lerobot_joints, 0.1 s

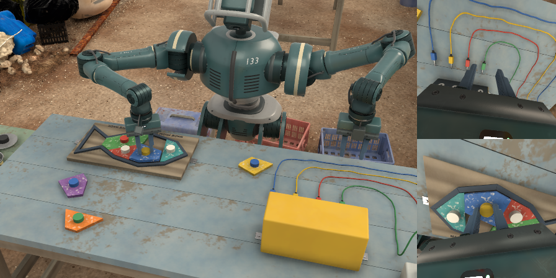R joints 94 61 -90 121 -87 92 31, 383 -239 55, 0 0 -100, 49 -87 0, 29. L joints -9 117 15 106 -63 87 -159, 379 410 166, 0 0 -100, 0 100 0, 44. Torso joints 287. Base. Camera 1480 287 980, -77 -22 -59, -27 96 -1
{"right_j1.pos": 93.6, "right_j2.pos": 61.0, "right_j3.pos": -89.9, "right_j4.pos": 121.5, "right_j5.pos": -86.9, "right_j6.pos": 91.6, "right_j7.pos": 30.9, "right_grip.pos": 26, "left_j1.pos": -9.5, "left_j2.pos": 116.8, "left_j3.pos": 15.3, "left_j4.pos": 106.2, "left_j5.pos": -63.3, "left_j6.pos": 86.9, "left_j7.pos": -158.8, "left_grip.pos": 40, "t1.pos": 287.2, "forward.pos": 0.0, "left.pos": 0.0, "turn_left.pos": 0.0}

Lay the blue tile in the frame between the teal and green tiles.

{"right_j1.pos": 92.7, "right_j2.pos": 61.0, "right_j3.pos": -90.3, "right_j4.pos": 121.6, "right_j5.pos": -87.9, "right_j6.pos": 90.9, "right_j7.pos": 30.9, "right_grip.pos": 0, "left_j1.pos": -9.5, "left_j2.pos": 116.7, "left_j3.pos": 15.3, "left_j4.pos": 106.2, "left_j5.pos": -63.3, "left_j6.pos": 86.9, "left_j7.pos": -158.8, "left_grip.pos": 40, "t1.pos": 287.2, "forward.pos": 0.0, "left.pos": 0.0, "turn_left.pos": 0.0}
